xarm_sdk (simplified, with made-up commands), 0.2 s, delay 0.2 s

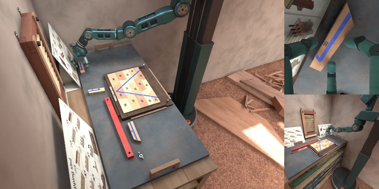R 735 -151 61, 9 -3 -100, -100 1 -9, 58, tips 0 -37 153, 32 18 153, -32 19 153. Base. Camera 752 1002 872, -27 -64 -72, -92 38 1
arm.set_servo_cartesian([734.6, -151.1, 61.0, -174.7, -1.4, -90.7])
arm.set_gripper_position(332)
arm.move_thumb(0.0, -37.4, 152.5)
arm.move_index(31.9, 18.4, 152.8)
arm.move_middle(-32.2, 18.6, 152.8)
base.move(0.0, 0.0, 0.0)

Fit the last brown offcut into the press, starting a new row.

arm.set_servo_cartesian([734.6, -151.0, 44.2, -174.6, -1.5, -90.7])
arm.set_gripper_position(330)
arm.move_thumb(0.0, -37.3, 152.2)
arm.move_index(31.9, 18.4, 152.9)
arm.move_middle(-31.9, 18.1, 152.2)
